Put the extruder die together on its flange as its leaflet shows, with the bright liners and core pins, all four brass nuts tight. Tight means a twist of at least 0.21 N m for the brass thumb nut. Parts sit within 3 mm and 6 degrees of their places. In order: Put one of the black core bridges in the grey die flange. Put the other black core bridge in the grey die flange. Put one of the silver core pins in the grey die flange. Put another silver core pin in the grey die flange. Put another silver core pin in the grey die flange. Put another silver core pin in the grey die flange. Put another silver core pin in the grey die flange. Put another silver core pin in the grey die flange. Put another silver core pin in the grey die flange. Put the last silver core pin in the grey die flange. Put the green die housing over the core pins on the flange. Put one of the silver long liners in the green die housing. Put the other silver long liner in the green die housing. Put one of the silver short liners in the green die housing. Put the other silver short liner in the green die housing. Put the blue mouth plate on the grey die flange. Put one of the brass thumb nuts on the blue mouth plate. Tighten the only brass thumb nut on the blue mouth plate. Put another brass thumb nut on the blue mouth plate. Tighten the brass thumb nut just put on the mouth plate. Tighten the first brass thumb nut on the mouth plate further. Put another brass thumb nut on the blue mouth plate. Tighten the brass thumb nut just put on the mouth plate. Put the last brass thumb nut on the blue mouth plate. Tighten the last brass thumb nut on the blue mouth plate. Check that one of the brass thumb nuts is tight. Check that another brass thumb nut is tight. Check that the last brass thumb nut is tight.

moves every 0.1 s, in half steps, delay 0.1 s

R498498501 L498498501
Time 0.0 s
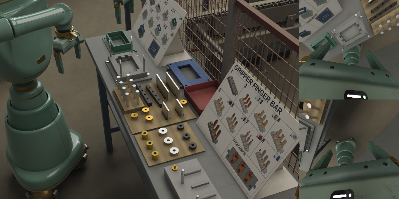C537 R418710580501600500457500410110e356656541 L471696652499600501458500409110e446655718

B500499500
B502497501
R500500500 B504495503
B506493504
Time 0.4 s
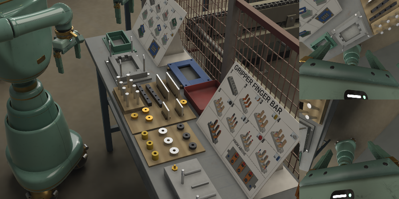C537 R418710579501600500458500409110e356656541 L471696651499600501458500409110e446655718

B507490505
L500500500 B509487506
B511484507
B513483508
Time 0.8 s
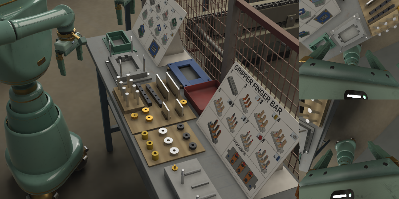C537 R421710575501600500459500409110e359656536 L472696648499600500459500409110e446655714

B515480510
B516478511
B517476511
B519474512
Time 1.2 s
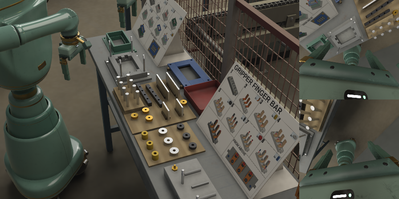C537 R426710567501600500462500408110e365656527 L475697641499600501462500407110e447655708

B520472513
B522470514
B523470515
B524468516
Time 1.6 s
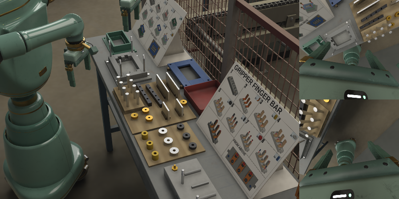C537 R432710556501600500465500406110e373656514 L479696632499600501466500406110e448655698

B524467516
B525465516
B526465517
B527464517
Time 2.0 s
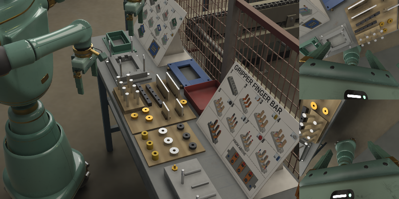C537 R441710544501600500470500405110e384656499 L484696622499600500470500405110e450655686

B527464517
B527464518
B526464518
B526464517
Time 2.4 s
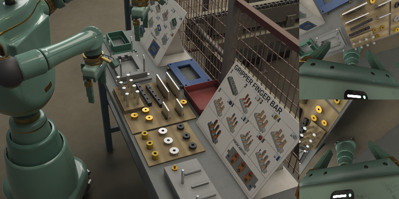C537 R452710531501600500475500403110e396656484 L490697611499600501475500403110e453655674

B527464517
B525466516
B525466516
B524467516
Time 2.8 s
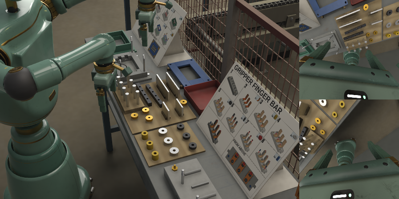C537 R462710519500600500480500402110e409656469 L497697601499600500480500402110e457655662

B523468515
B523469515
B522471514
B520472513
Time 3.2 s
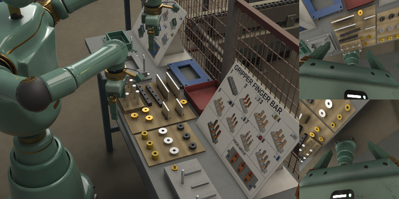C537 R472710509501600500484501401110e422656456 L503696592499600501484500401110e460655651

B519473513
B517476511
B516478510
B515481509
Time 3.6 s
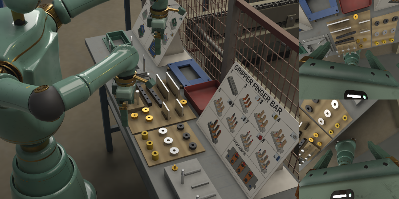C537 R480710501501600500488500401110e432656446 L508696585499600500488500401110e464655642

B513483509
B511485508
B509487506
B507490504
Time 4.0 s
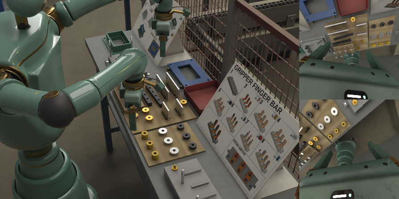C537 R486710496500600500490500400110e440656440 L512697581499600500490500400110e466655636

B505492503
B504495503
hold
hold
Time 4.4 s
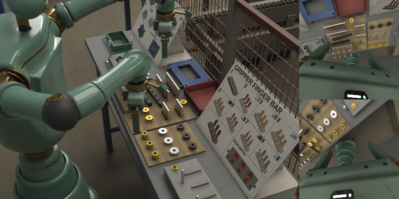C537 R488710494501600500491500400110e443656437 L513696579499600500491500400110e467655634

hold
hold
hold
hold
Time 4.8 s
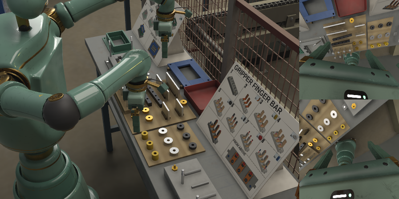C537 R488710494501600500491500400110e443656437 L513696580499600500491500400110e467655634

hold
R497498482500506500500 L496492501500506500460
R497498460500512500500 L493488505500512500460
R497500437500516500500 L490488506500522500460
R497500426500520500500 L487494510500530500460
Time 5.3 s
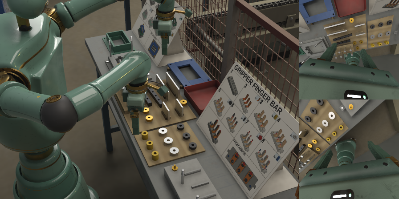C537 R488710490501600500487500401110e441656434 L513695580499600500487500401070e467655634

R497500437498518501500 L485498512500536500460
R498498456498514501500 L484498515500538500489
R499498477 L484498515500538500500
L484500515500538500500
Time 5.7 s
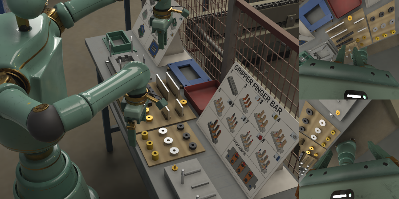C537 R488710477500600500475500403110e435657428 L510695582499600500463500407023e466657637

L484500513500538500500
L484502513500538500500
L484508513500538500500
L484518513502538499500
